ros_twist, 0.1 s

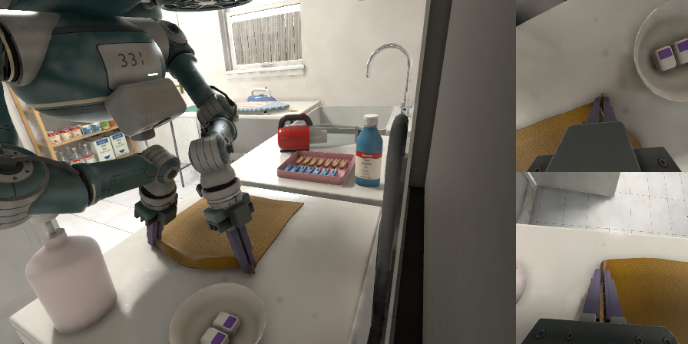R 98 -40 867, -45 8 -89, 5 100 6, 4. L 345 -31 866, 20 0 -98, -28 -96 -6, 4. Camera 600 -380 1238, -47 79 -39, 87 48 -10

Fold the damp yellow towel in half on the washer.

right_twist: {linear: {x: 0.000, y: 0.000, z: 0.000}, angular: {x: 0.00, y: 0.00, z: 0.00}}
right_gripper: {position: 0.002}
left_twist: {linear: {x: 0.000, y: 0.000, z: 0.000}, angular: {x: 0.00, y: 0.00, z: 0.00}}
left_gripper: {position: 0.000}
